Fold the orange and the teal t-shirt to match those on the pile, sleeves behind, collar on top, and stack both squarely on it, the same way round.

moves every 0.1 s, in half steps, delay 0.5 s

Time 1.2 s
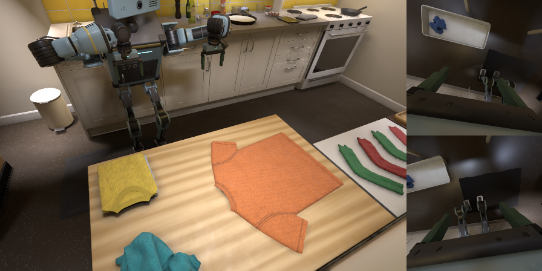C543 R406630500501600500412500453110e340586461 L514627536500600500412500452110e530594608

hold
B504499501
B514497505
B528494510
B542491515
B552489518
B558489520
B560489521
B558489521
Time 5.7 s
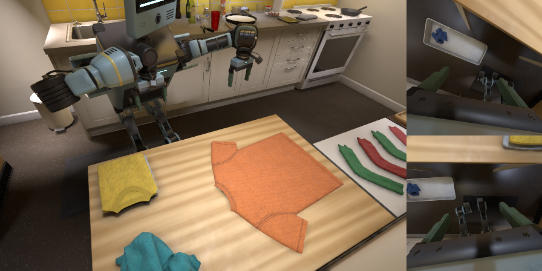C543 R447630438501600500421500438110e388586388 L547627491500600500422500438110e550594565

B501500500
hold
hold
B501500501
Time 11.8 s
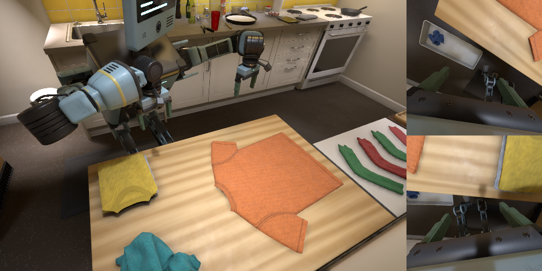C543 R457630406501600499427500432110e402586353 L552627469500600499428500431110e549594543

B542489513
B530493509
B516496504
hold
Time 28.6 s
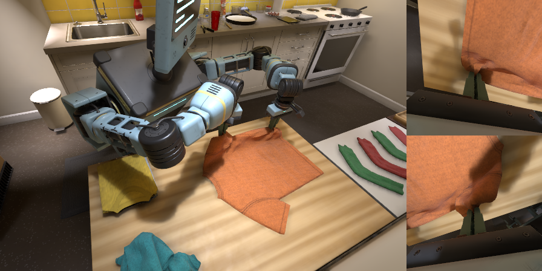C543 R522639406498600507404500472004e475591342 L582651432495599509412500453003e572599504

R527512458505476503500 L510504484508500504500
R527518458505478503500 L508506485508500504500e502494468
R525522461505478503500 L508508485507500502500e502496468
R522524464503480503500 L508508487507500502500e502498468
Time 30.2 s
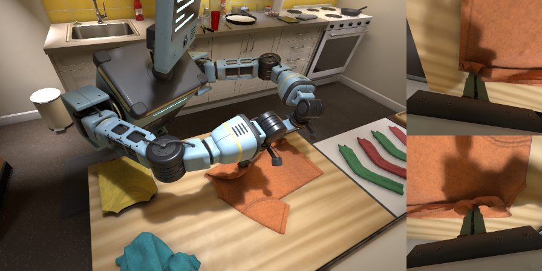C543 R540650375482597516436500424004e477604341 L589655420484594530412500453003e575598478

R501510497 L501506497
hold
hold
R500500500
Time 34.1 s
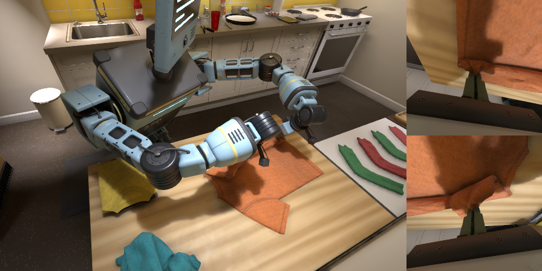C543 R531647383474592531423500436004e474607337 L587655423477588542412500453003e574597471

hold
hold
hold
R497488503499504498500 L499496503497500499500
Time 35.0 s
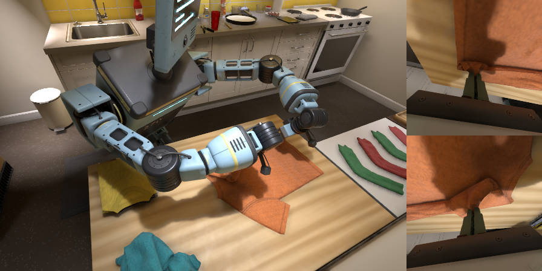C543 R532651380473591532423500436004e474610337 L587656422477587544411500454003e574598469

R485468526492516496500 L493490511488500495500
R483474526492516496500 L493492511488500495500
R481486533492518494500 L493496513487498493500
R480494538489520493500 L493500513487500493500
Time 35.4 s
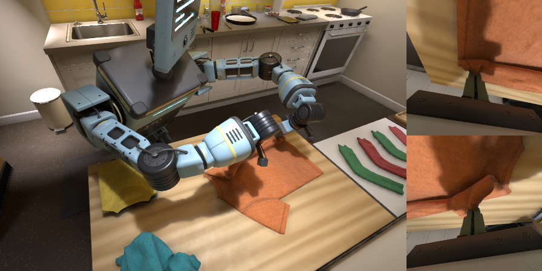C543 R531644383478592531419500441004e473606335 L586654423479590539411500454003e574596474

R478500543486522494500 L493500513487500493500
R477502545486522496500 L493500513487500492500
R475506548486524496500 L493502513485500492500
R475506548484524497500 L492502513487500493500
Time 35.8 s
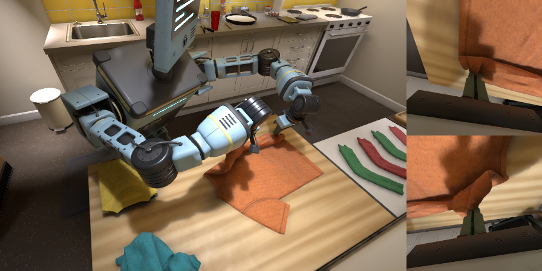C543 R527637388484595528413500451004e471600334 L585652426483593531411500454003e574595481

R477508545486522496500 L492502513490500495500
R481510540489520497500 L493502511490500495500
R482516537491518499500e512480524 L495504510491500497500
R484520535491516499500 L495504510492500496500
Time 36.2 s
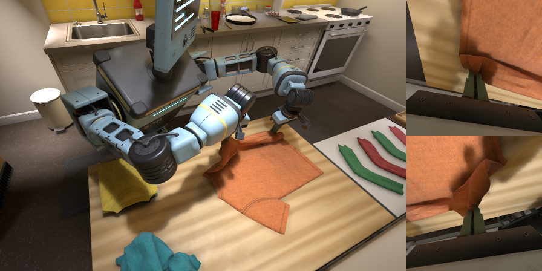C543 R523638398493598520406500466004e470596334 L583652428489597522411500453003e574595490

R484524530494514500500 L495506510495500497500
R487526525496512499500 L494506508495500497500
R488528523496510499500 L496506508495500497500
R490528520496510499500 L498506507
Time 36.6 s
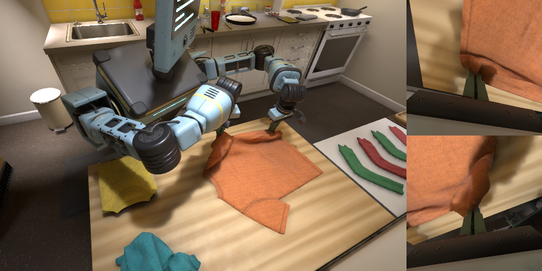C543 R518640407498599512402500481004e472592338 L582653431493599514412500453003e573596498

R493526517498508501500 L498506507497500499500e496494508
R493522513498506501500 L497506505e497498509
R496512508 Le498500507
hold
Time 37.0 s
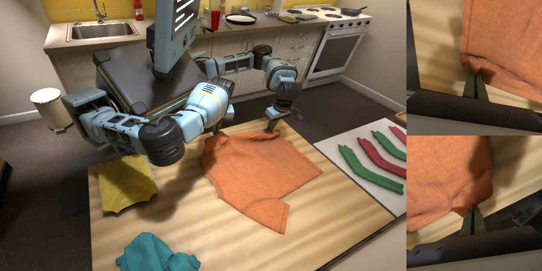C543 R515645413500600507400500491004e475590342 L581654433495599509412500453003e572598503

hold
L500500500
hold
hold
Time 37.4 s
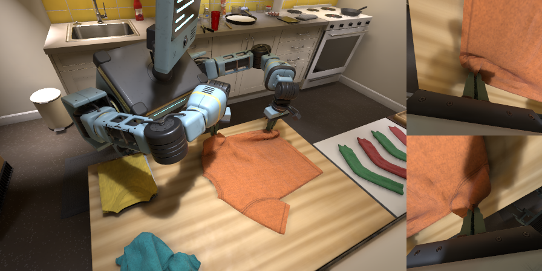C543 R513650417500600505400500496004e477591345 L580655434496600508412500453003e571598506

R500500500500502500500
R501496496502500499500
R505490488504494501500 L501498497503500501500
R507484481507488502500 L501496496507500502500
R509482476509486501500 L502498493508500504500
R511480474509486501500 L502498493508500506500
R512480471509484501500 L502498493510500505500
R513484469511482503500 L504498492512500505500
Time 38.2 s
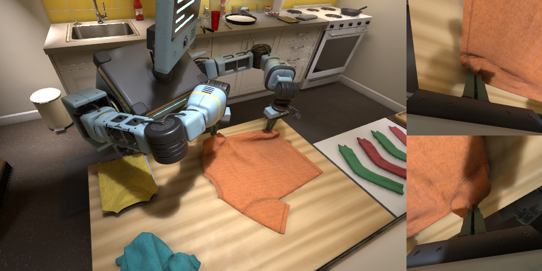C543 R514650417500600506400501496004e477591345 L580655434496600508412500453003e571598506

R513488467513480502500 L504498492512500505500
R516492464514480504500 L503500491513500507500
R516498464514480504500e487520479 L503500491513500507500
R517502461514478506500e491520484 L505502490514500506500
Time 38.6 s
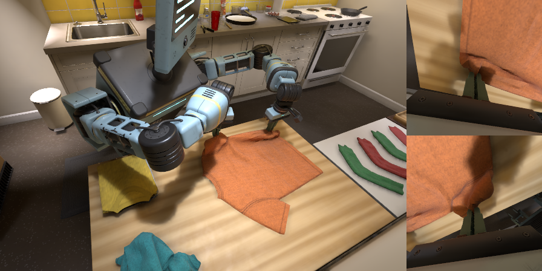C543 R515646412499599511401500487004e474593340 L580654433493599513412500453003e572597502

R516504459516476505500 L505502490515500508500
R519506460516476505500 L505502488515500508500
R519506460514478506500 L506502486513500507500
R516508464513480507500 L507502487513500507500
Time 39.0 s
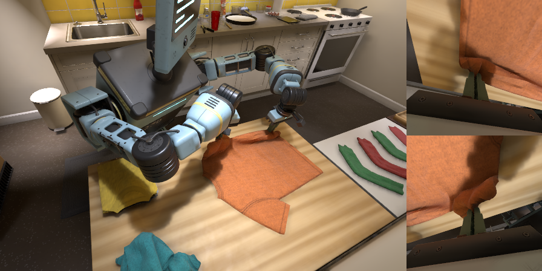C543 R518643405494598520404500472004e471597335 L581654431489597521412500453003e573596495

R514510466511484507500 L505502488513500507500
R513514469508486506500 L505504488510500505500
R514518470508486506500 L505506488509502503500
R512524473508486504500 L505506490508500504500
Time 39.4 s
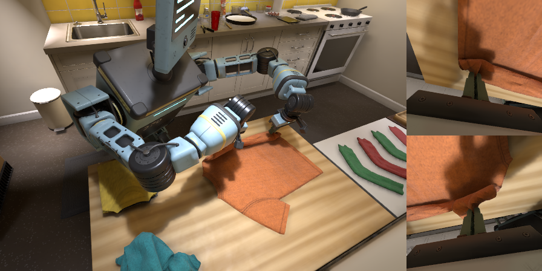C543 R522644396486595530410500457004e470603332 L582654429483593532412500453003e574596486

R511526475506488505500 L503506491508500504500
R510526478504492505500 L503508491505500503500
R509524481503494503500 L504508492505500503500
R507524483503494501500 L504506492505500503500e497500478
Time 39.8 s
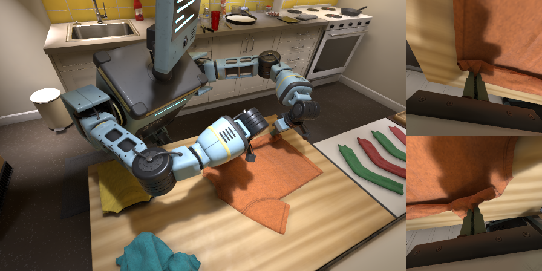C543 R525646388478591535416500446004e470607332 L583655426479589540412500453003e574596478

R506522486503494501500 L502506493e496490480
R503516491503496501500 L503504495502500499500
hold
hold
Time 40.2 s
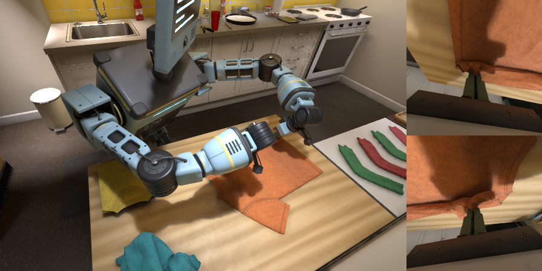C543 R528651383471588537421500439004e472611334 L584656424477587544412500453003e574598472

hold
hold
hold
hold
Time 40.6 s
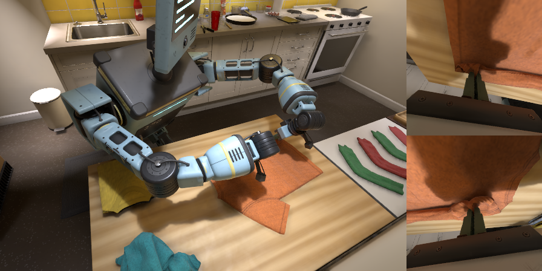C543 R529656380468587538423500436004e473614335 L584657422475585547412500453003e573597468

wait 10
R501502497 L501502497
R505506494 L503504495
R508508491 L506504494
R508508491 L506504494
R508508491 L506506492
R510508491 L506506492
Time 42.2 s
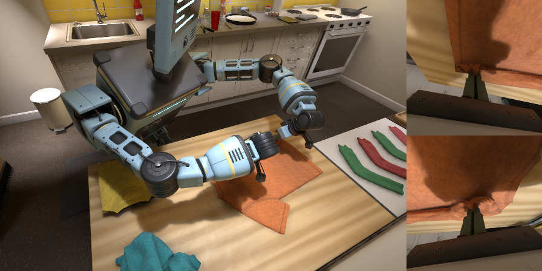C543 R529656380468587538423500436004e473614335 L585658422476585547412500453003e573597468

R508508491 L506506494
R506506492 L505504496
L503502497
hold
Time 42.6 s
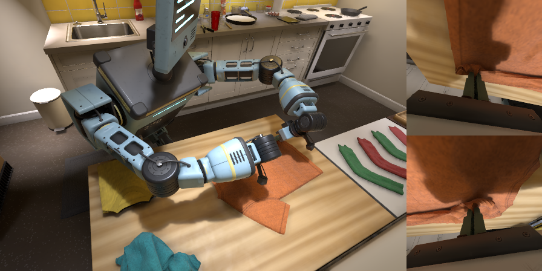C543 R530658378468587538423500436004e473614335 L586658421475585547412500453003e573598467

hold
hold
R500500500500500500540 L500502500500500500540
R500500500500500500540 L500500500500500500540
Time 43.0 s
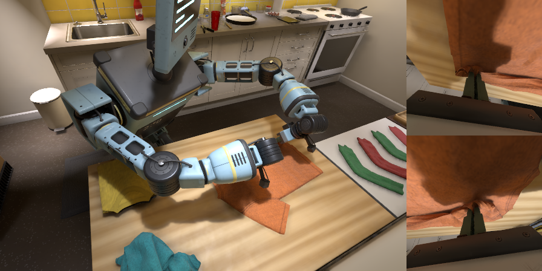C543 R532659377468587538423500436004e474615336 L587659420475585547412500453003e573598465

R500500500500500500540 L500500500500500500538
hold
hold
hold
hold
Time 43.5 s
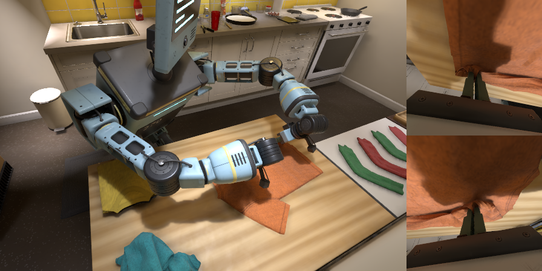C543 R532659377468587538423500436010e474615337 L587659420475585547412500453012e573599465

hold
hold
hold
hold
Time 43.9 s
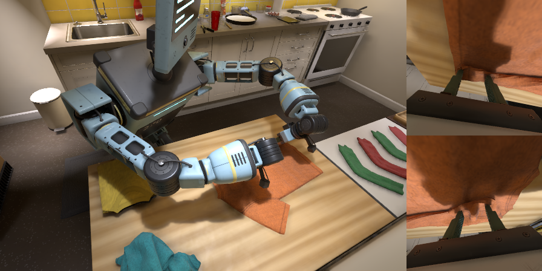C543 R532659377468587538423500436050e474615336 L587659420475585547412500453050e573599465

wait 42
R502500499 L502500499
R501498497 L501498497
R505494494497500499500 L503494495496500499500
R507488489494500495500 L505490490492500496500
R510482484491500492500 L510484486490500495500
R511478482491500492500 L512480484490500495500
R514476479489500491500 L513478481487500493500
R514476479489500491500 L512478479487500493500
R514476479488500489500 L514478479487500492500
R516476476488498489500 L516476476485500492500
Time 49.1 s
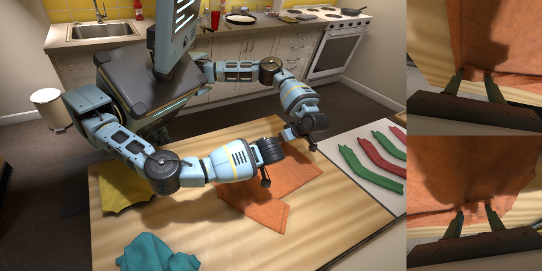C543 R533658375470588536423500436050e474614337 L588658419476587544412500453050e573598465

R516474476486498488500 L516476476485500492500e495480506
R517474476486498488500 L517474476482500491500
R517474474486498488500 L517472474482500491500
R517476474486496488500 L517474476482500491500
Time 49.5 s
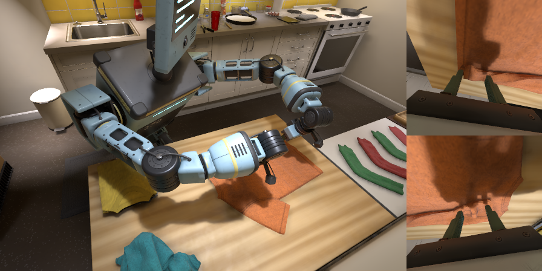C543 R536653371475592529423500436050e474609336 L590654415480591537412500453050e573596466

R517474476486496488500 L517476476484500490500
R516476478486496488500 L517476476485500492500
R514478479488498489500 L516480476485500492500
R513482481491498490500 L513482481487500493500
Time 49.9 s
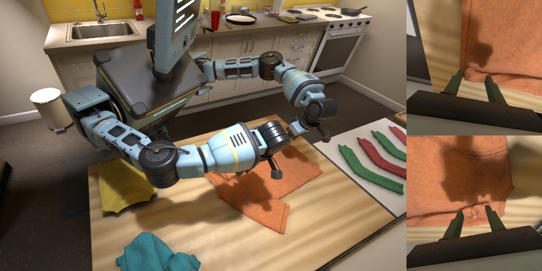C543 R539647366484597520424500435050e474603336 L594648409486596526412500453050e572592466

R508488487492498494500 L508488487492500496500
R503494495
hold
L500500500
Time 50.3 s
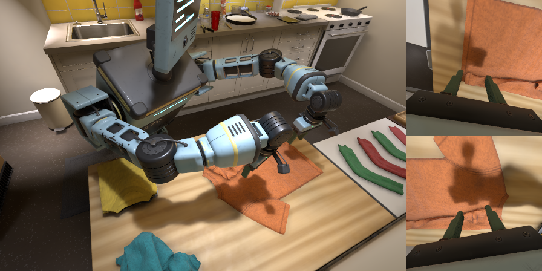C543 R543642361492599509426500433050e473599336 L597643404493599514412500453050e572590467

R500500500500500500484 L500500500499500498478
R502502499502504499500 L502500499497498499500
R505502494503510501500 L505500496497492499500
R506500492503514501500 L506500492497486499500
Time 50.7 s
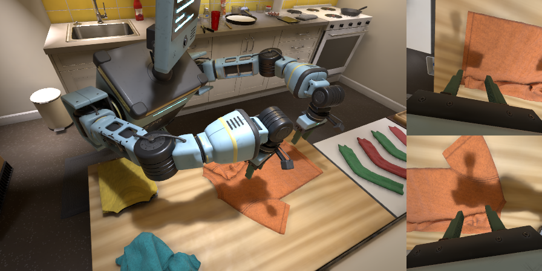C543 R544639358496600504427500432050e472596336 L599640401496600508412500453050e572589468

R508500491503516503500 L507502489495482497500
R507500489503520503500 L509502489495482497500
R507502487503522503500 L510502491495480497500
R508502487505524503500 L508502487497478497500e496496495
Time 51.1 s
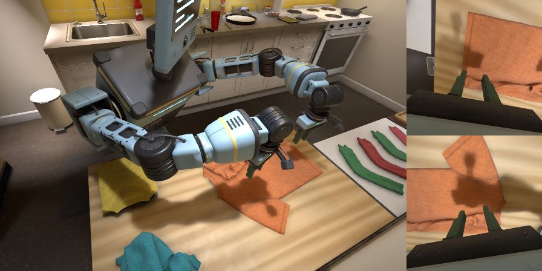C543 R545639358496600504426500432034e472596336 L599640401496600507412500453029e572589468

R510502486505526503500 L511504488496476495500e498496494
R512502484505526503500 L512504486494474495500e499500496
R512504484505528503500 L513506488494474495500e499500496
R512504484507530502500 L512506486496474495500
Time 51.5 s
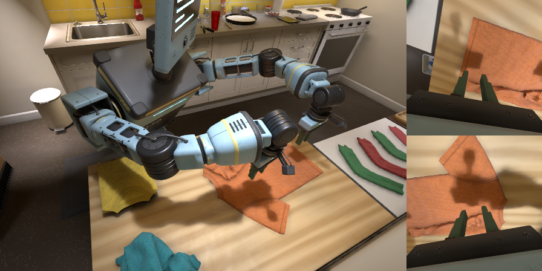C543 R546639356495600507419500442034e474597338 L601640399497600504418500442028e572590467

R514504483506532500500 L512504484496472495500
R515504481506532500500 L512506486496470495500
R515506481507532502500 L512508486496470495500
R515506481507534502500 L514508485496470495500
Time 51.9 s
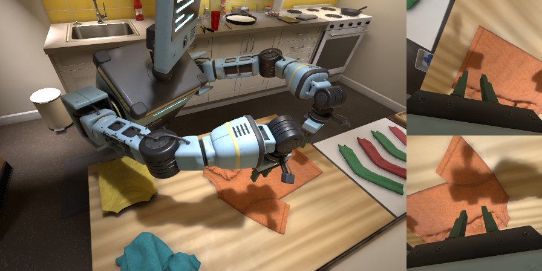C543 R548639353495599511409500458034e475597339 L603641397500600500430500429028e571589466

R515508481504536501500 L514510485498470494500
R515508481504536499500 L512510486498468494500
R515508481506536498500 L512508486498468494500
R514506479506536500500 L513508488498468494500e495498483
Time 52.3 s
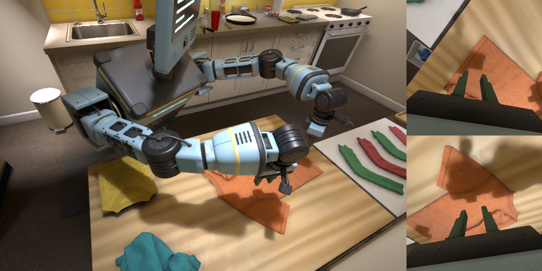C543 R551640349497598517402501480034e476599340 L606642393504600498446500416028e571590464

R517508480506536500500 L512510486498470494500e493496479
R517510480506536498500 L513510488499470496500
R517512480503536497500 L511512488501470496500
R515514481503536497500 L511514488501470496500
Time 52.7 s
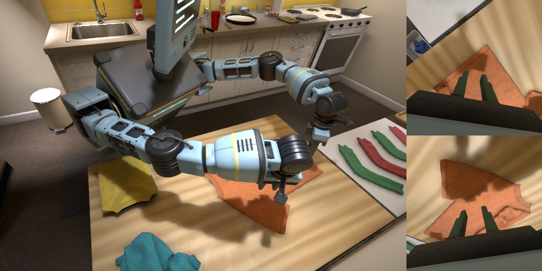C543 R554642345502598521400500506034e477600342 L609644390508600497467500406028e571591461

R515516483504536499500 L511514488499472496500
R517518480504536499500 L512514490499472498500
R517518482503534497500 L511514488501474497500
R515518481503532497500 L510516491501474497500
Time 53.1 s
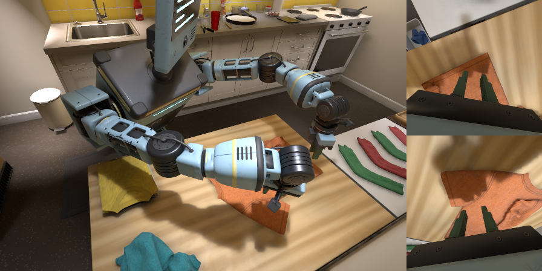C543 R557644340508597525406500533034e478601342 L611646388512599499490500401028e569591456

R514518483503532497500 L508516491501476496500
R514518485501530497500 L508514493501476496500
R512518486501528497500 L508514491499478498500
R512516486501526497500 L508514491500480500500
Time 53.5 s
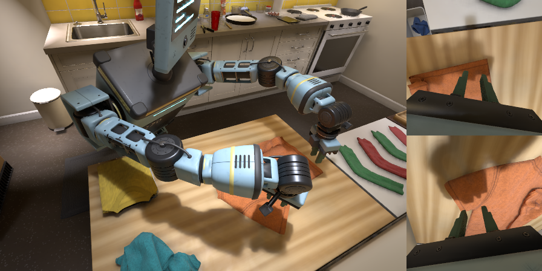C543 R561647336516596524418500557034e477603341 L614649385514599502512500401028e568593451

R510516486502524499500 L506512492500482500500
R512514490502520499500 L505510494499484498500
R510512493501518497500 L505508496501486497500
R506508494499514498500 L506506498502490499500
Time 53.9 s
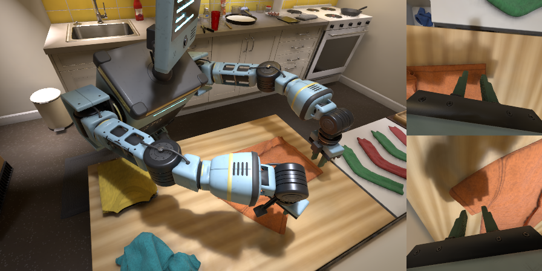C543 R564651333524595521434500575034e476606338 L616652383516599505530500405028e566596445

L501504497500496500500
hold
hold
hold
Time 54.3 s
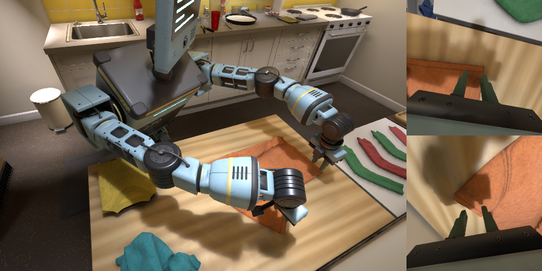C543 R566655330528594518448500585034e476608338 L617655382515599507543500410028e564599441

R500504500 L500504500
R500508500 L502508499
R500514500 L503512501
R501516497 L502514499
